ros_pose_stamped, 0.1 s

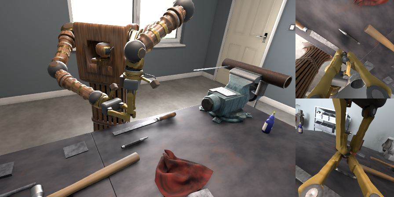R 485 325 99, 40 92 2, 92 -40 2, 15. L 485 330 133, 6 -3 -100, 98 17 5, 17. Camera 1008 524 457, -87 -22 -45, -27 96 6
right_pose: {position: {x: 0.4849, y: 0.3254, z: 0.0988}, orientation: {x: -0.580, y: -0.392, z: -0.602, w: 0.386}}
right_gripper: {position: 0.0147}
left_pose: {position: {x: 0.4853, y: 0.3301, z: 0.1328}, orientation: {x: 0.645, y: 0.763, z: 0.008, w: 0.030}}
left_gripper: {position: 0.0166}

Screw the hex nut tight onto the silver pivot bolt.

right_pose: {position: {x: 0.4855, y: 0.3242, z: 0.0981}, orientation: {x: -0.580, y: -0.390, z: -0.602, w: 0.386}}
right_gripper: {position: 0.0000}
left_pose: {position: {x: 0.4845, y: 0.3304, z: 0.1328}, orientation: {x: 0.866, y: 0.499, z: 0.018, w: 0.024}}
left_gripper: {position: 0.0145}
